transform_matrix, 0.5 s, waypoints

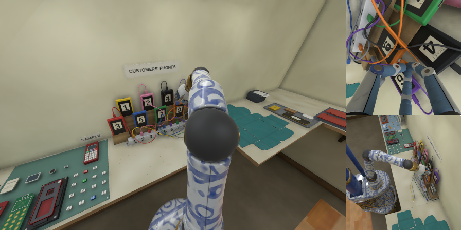R 568 -203 194, 68 -2 -73, 73 6 68, 6, tips 0 -2 139, 6 14 150, -5 15 149. Base. Head -26 35. Camera 17 114 516, 74 -36 -57, -44 -90 0
matrix: -0.025 0.733 0.680 0.568 0.998 0.056 -0.024 -0.203 -0.055 0.678 -0.733 0.194; gripper: 0.006; thumb: 0.000 -0.002 0.139; index: 0.006 0.014 0.150; middle: -0.005 0.015 0.149
base: 0.000 0.000 0.000
head: -0.456 0.607

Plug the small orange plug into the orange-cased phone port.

matrix: -0.023 0.761 0.648 0.569 0.998 0.051 -0.024 -0.207 -0.051 0.647 -0.761 0.185; gripper: 0.012; thumb: 0.000 -0.002 0.140; index: -0.017 -0.010 0.131; middle: 0.017 -0.010 0.131
